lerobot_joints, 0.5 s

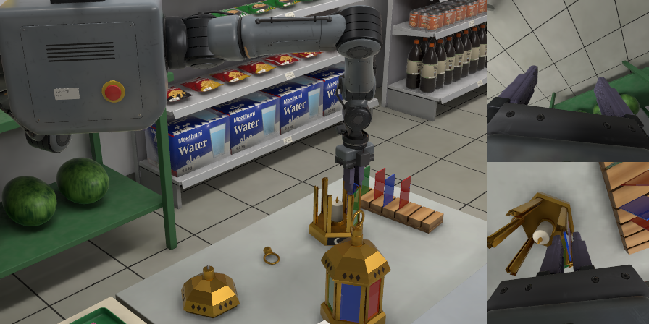R joints 63 106 -106 101 -47 0 -121, 181 -634 134, 0 0 -100, 42 -91 0, 19. L joints 30 -12 -29 78 15 -109 16, 535 -2 199, 0 0 -100, 0 100 0, 94. Torso joints 530. Base. Camera -1435 -239 998, 90 -5 -43, -7 -100 -3
{"right_j1.pos": 62.7, "right_j2.pos": 105.9, "right_j3.pos": -106.2, "right_j4.pos": 100.7, "right_j5.pos": -46.9, "right_j6.pos": -0.1, "right_j7.pos": -121.2, "right_grip.pos": 20, "left_j1.pos": 29.6, "left_j2.pos": -11.5, "left_j3.pos": -28.5, "left_j4.pos": 77.5, "left_j5.pos": 14.6, "left_j6.pos": -109.3, "left_j7.pos": 16.5, "left_grip.pos": 100, "t1.pos": 530.2, "forward.pos": 0.0, "left.pos": 0.0, "turn_left.pos": 0.0}

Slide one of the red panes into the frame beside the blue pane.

{"right_j1.pos": 63.4, "right_j2.pos": 108.1, "right_j3.pos": -103.3, "right_j4.pos": 102.5, "right_j5.pos": -50.5, "right_j6.pos": 0.0, "right_j7.pos": -120.9, "right_grip.pos": 21, "left_j1.pos": 29.9, "left_j2.pos": -11.5, "left_j3.pos": -28.6, "left_j4.pos": 78.0, "left_j5.pos": 14.6, "left_j6.pos": -110.1, "left_j7.pos": 16.6, "left_grip.pos": 100, "t1.pos": 524.6, "forward.pos": 0.0, "left.pos": 0.1, "turn_left.pos": 0.0}
